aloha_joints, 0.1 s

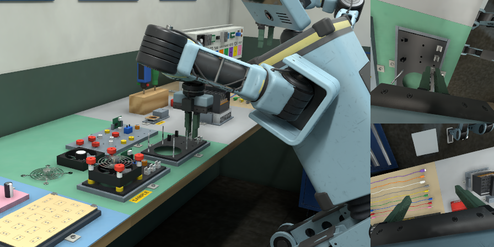R joints 45 126 3 102 128 -96 12, 376 -480 274, 0 0 -100, 0 100 0, 110. L joints 151 42 -112 132 -77 75 -5, 383 161 57, 0 0 -100, -100 0 0, 11. Torso joints 297. Base. Camera -185 1335 470, 43 -86 -28, -89 -46 4
[2.629, 0.730, -1.954, 2.299, -1.350, 1.307, -0.095, 0.10, 0.786, 2.198, 0.061, 1.787, 2.235, -1.678, 0.211, 1.00, 0.297, 0.000, 0.000, 0.000]

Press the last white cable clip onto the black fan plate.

[2.617, 0.726, -1.965, 2.314, -1.371, 1.293, -0.075, 0.00, 0.786, 2.197, 0.060, 1.788, 2.234, -1.678, 0.212, 1.00, 0.297, 0.000, 0.000, 0.000]
